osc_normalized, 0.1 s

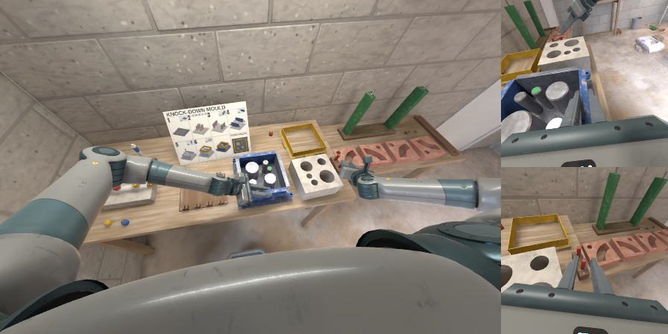R 511 -558 922, 75 -33 -58, -41 -91 0, 30. L 430 -143 895, 1 -82 -57, -100 -1 -1, 19. Base. Head -9 57. Camera 125 -13 1617, 53 -8 -84, -15 -99 0

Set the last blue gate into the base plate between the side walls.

[0.022, -0.010, -0.036, 0.000, 0.000, 0.000, 0.54, 0.000, 0.000, 0.000, 0.000, 0.000, 0.000, 0.49, 0.000, 0.000, 0.000, 0.000, 0.000]
